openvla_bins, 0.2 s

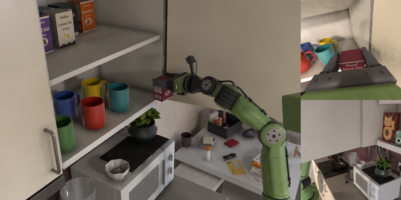R 46 -81 1264, -74 -16 65, 66 -34 67, 67. Camera 957, -1 -90 -44

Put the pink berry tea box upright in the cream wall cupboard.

113 124 143 128 128 128 178
